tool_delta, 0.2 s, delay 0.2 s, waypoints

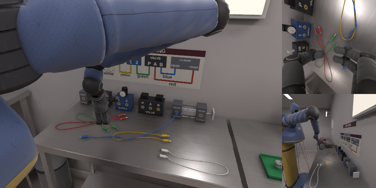R -171 505 826, 6 84 55, -1 55 -84, 23, tips 0 -23 159, 15 22 160, -15 22 160. Base. Camera 636, 1 43 90, 100 -1 0

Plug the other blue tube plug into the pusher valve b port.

R438535516466490470500t500499500i500501500m500500500 B500500500
